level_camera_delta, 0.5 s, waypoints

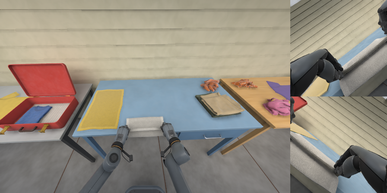R 124 641 354, -14 77 62, -16 -63 76, 0, tips 16 39 124, 24 51 125, 6 52 126, -13 47 121. L -120 640 335, 9 76 64, -10 65 -75, 0, tips 16 -35 124, 24 -51 125, 6 -52 126, -13 -48 121. Base. Head 0 43. Camera 1508, 0 68 73, 100 0 0

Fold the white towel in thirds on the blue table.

R500500498499500500501t502500498i501507500m500510500r499517502 L500499498498499500500t501497497i501495499m500490499r499487501 B500500500
